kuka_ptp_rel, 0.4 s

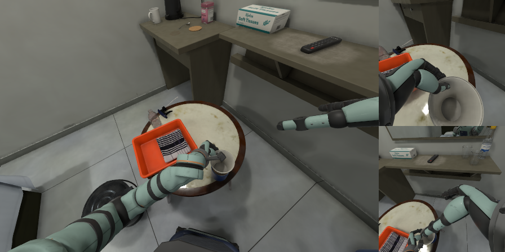R joints -7 141 78 138 -115 97 -41, 444 -106 966, 45 53 -71, 57 -79 -22, 81, tips 13 -10 103, 18 89 104, 3 90 105. L joints 40 18 -35 122 30 -101 126, 522 4 636, 17 -62 -76, -88 -44 16, 1, tips 13 -32 104, 18 -44 106, 4 -46 105. Torso joints 57. Camera 295 21 1121, 56 21 -80, 22 -97 -10

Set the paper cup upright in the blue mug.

L: PTP_REL {A1 0.12, A2 -0.30, A3 0.58, A4 0.59, A5 0.75, A6 -1.16, A7 -0.07}
L: GRIP(15.6)
L: SET_thumb({thumb_x -0.1, thumb_y 9.7, thumb_z 0.3})
L: SET_index({index_x 0.2, index_y -11.5, index_z 0.1})
L: SET_middle({middle_x 0.0, middle_y -9.3, middle_z 0.2})
